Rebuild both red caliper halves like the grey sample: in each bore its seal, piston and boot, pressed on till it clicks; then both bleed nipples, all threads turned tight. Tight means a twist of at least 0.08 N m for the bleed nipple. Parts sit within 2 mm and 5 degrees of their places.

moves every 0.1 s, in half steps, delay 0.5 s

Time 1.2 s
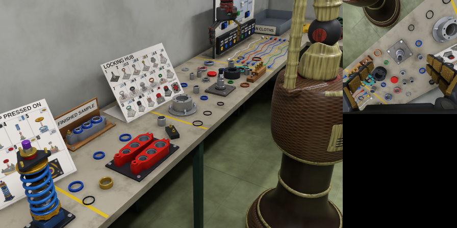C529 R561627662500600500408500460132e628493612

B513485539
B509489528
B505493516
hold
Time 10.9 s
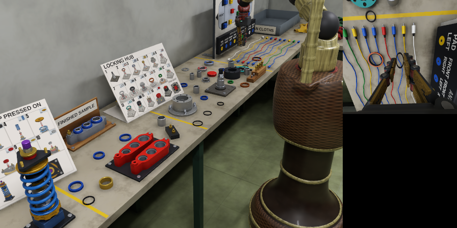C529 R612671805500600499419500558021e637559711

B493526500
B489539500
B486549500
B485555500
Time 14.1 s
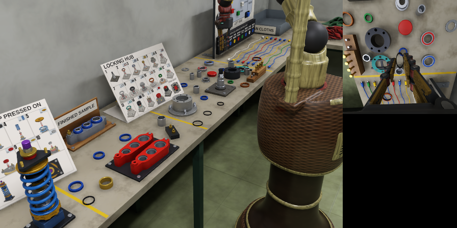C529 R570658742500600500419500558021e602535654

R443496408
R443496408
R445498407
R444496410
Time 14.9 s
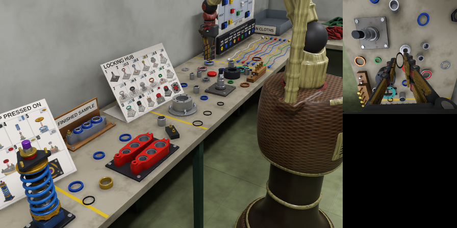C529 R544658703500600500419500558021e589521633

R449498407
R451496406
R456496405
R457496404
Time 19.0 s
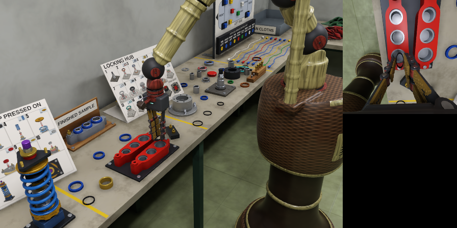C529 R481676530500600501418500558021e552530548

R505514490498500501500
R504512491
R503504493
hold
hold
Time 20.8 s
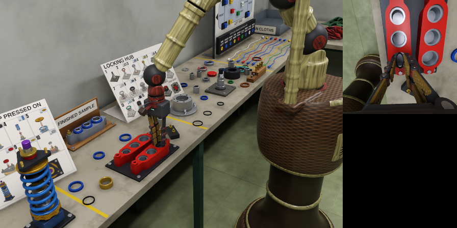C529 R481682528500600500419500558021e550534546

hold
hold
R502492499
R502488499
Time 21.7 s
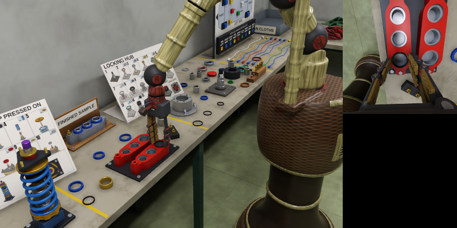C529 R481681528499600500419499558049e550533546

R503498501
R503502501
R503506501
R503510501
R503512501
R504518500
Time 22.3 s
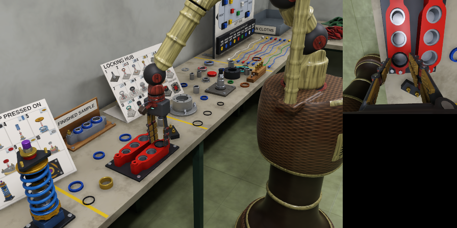C529 R481680528499600500418499558049e550533546

R504522500
R504524500500500500500
R504522500500500500504
R504508500
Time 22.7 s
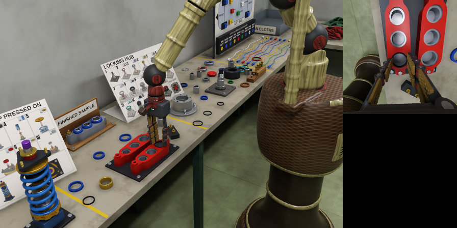C529 R481682528499600500419499558033e549534546

R504490500500500500526
R504462500
R504436500
R506448501
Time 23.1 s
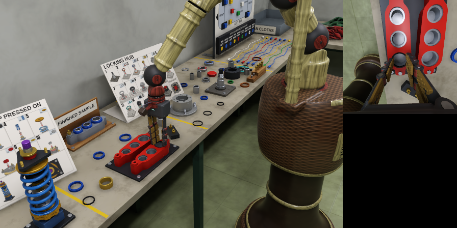C529 R481682528499600500419500558033e549535546

hold
R503498501
hold
hold
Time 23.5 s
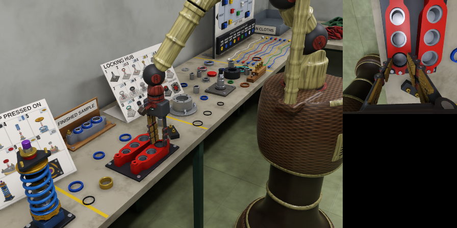C529 R480678528500600500418500558048e552530547

hold
hold
R504496500
R504496500
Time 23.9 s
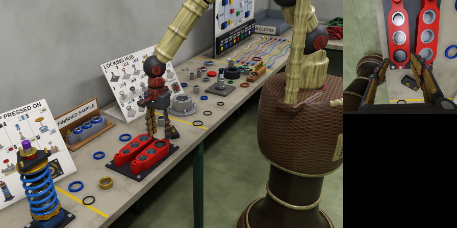C529 R481673528499600500418500558060e553529547

hold
hold
R516486518
R532476541
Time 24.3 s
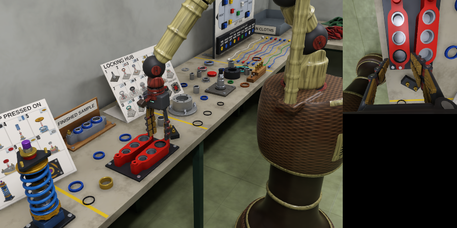C529 R481673528500600500418500558060e553529547

R548478562
R558488575
R561494580
R560496578
R560496578
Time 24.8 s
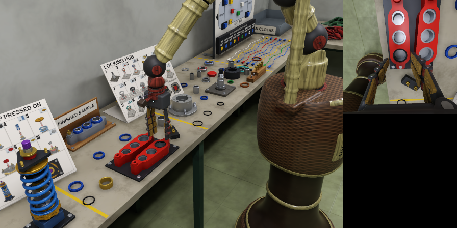C529 R483672531499600500418500558060e556525550

R560498578
R558496579
R561496580
R561498580
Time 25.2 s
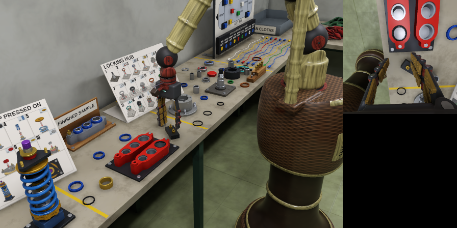C529 R495670547499600499419500558060e563518559

R560504578
R556522571
R548540562
R533554543
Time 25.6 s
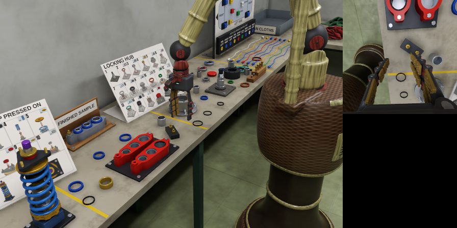C529 R508670565499600499419500558060e569514568

R518554522
R507538507
R503518501
R503504501
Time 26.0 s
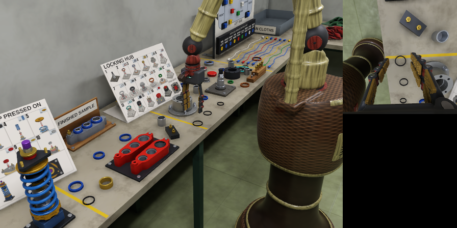C529 R520674581499600499419500558060e571514577

hold
hold
R502496499
hold
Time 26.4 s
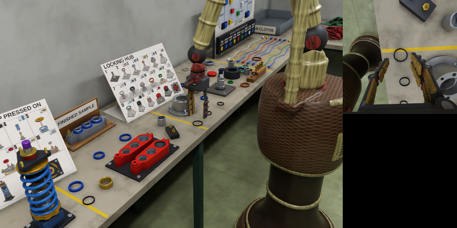C529 R523684586500600500419500558060e566519579

hold
R502498499
hold
hold
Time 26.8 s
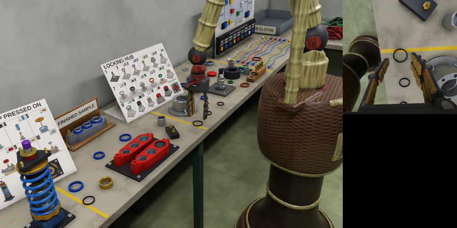C529 R523684586500600500418500558060e566520579

R502496499
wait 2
R502526499
R499550498
R501544497
R499520498
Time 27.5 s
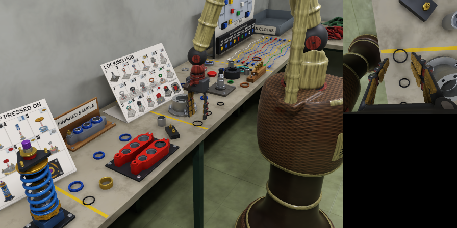C529 R523685586500600500418500558060e566520579

Re478506506
R504500500498500501460
R503500501500500500460
R503500501500500500460
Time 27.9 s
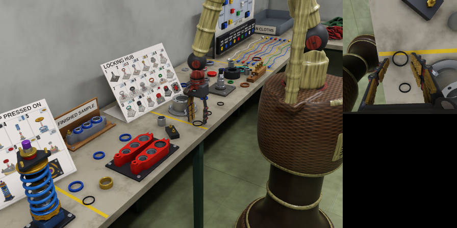C529 R522693585500600500418500558060e561526580

hold
hold
hold
hold
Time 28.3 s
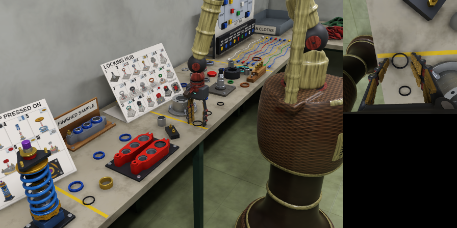C529 R522693585499600500419499558060e560526580

hold
R504500500500500500462
hold
hold
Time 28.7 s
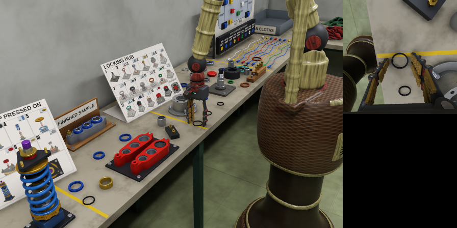C529 R522693585499600500419499558059e560526580

hold
hold
hold
R502498499
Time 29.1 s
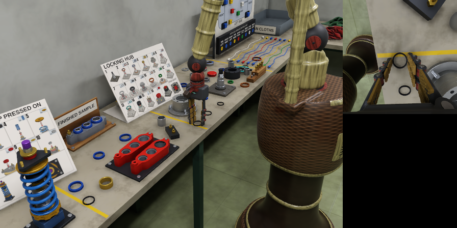C529 R522693585499600500419499558034e560526580

R503488498
R503474498
R503452501
R503442501
R503460501
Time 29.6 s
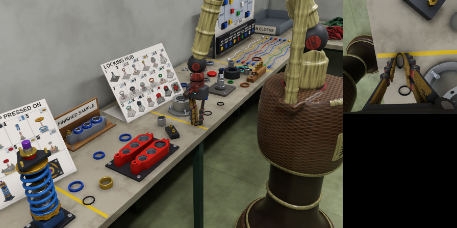C529 R522693585499600500419499558021e560526580

R502486499499500498500
R500498500
hold
hold
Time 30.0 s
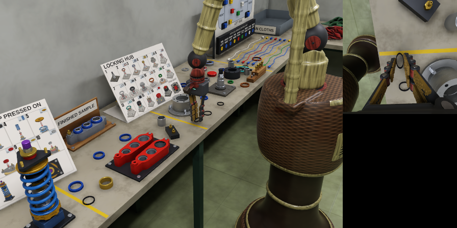C529 R522685585499600500419499558021e565520579

hold
hold
R504496500
R503496501
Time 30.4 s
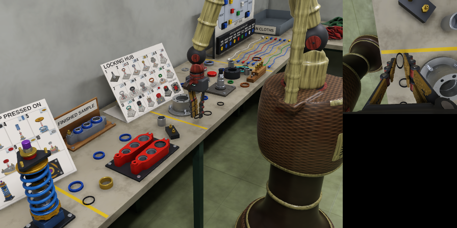C529 R522684585500600499419500558021e566519579

R503496501
hold
hold
R498470497
R488442488
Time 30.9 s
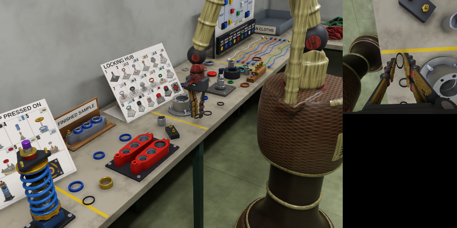C529 R522683585500600500419500558021e566519579

R466434472
R447446455
R426466445
R420486439
R419496437
R419496437
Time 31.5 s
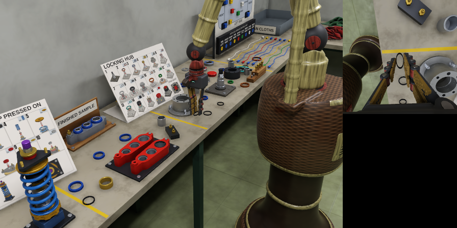C529 R520676584499600500419500558021e570513576

R422496438
R422496438
R421496436
R419498437
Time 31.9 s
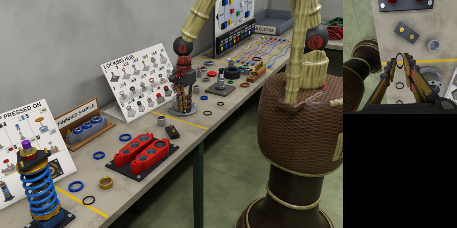C529 R504670571501600500419500558021e564516569

R419500437
R423504440
R439516451
R457526465
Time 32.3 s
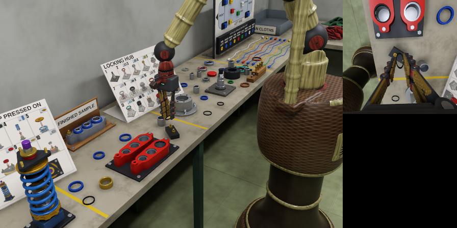C529 R486670558500600500419500558021e555524562

R480524482
R494512494
R502502499
hold
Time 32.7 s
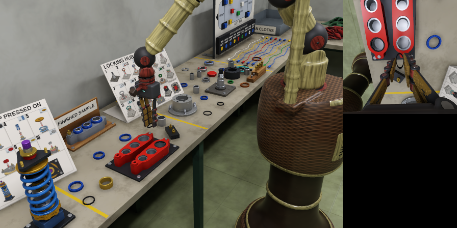C529 R468672544501600500419501558021e546534555

hold
R503498501
hold
hold
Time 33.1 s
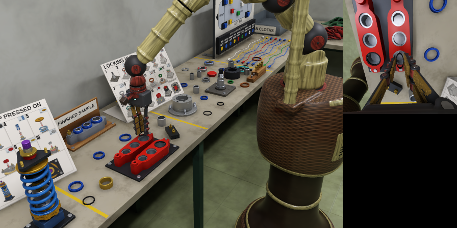C529 R463677540500600499419500558021e543538554

R503506501
R503516501
R504520502
R503514501
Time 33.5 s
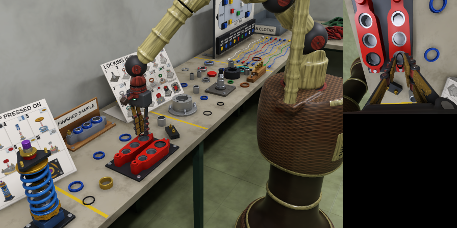C529 R463677540500600499419500558021e543538554

R503508501
R503502501501500502528
hold
R503496498
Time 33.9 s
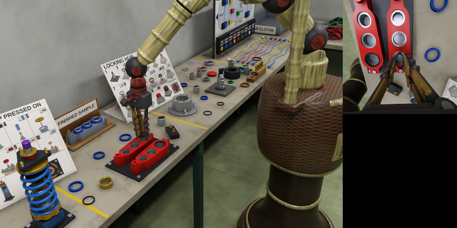C529 R463679541500600499419500558021e542540554

hold
hold
hold
hold
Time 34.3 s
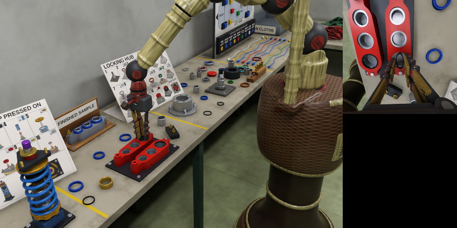C529 R463682541499600500419500558021e542541554

hold
hold
R503490501
R503486501
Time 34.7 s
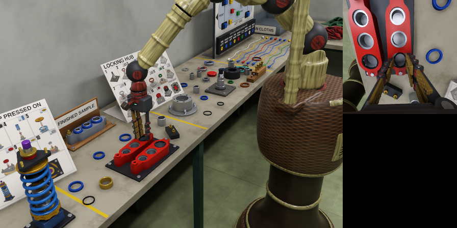C529 R463682541499600500419500558041e542541553

hold
hold
hold
hold
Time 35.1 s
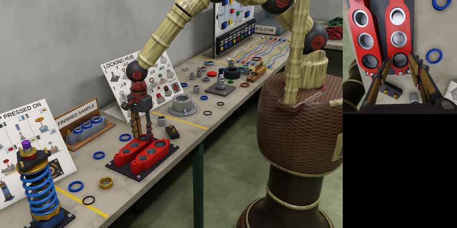C529 R463681541499600500419500558049e542541554

R503496501500500500484
hold
hold
hold
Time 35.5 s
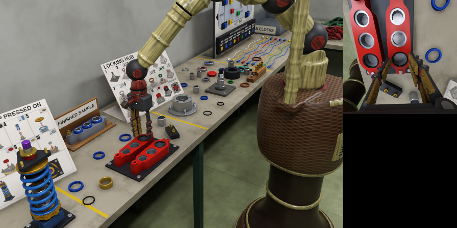C529 R463681541499600500419500558049e542541554

hold
hold
hold
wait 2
R504500500
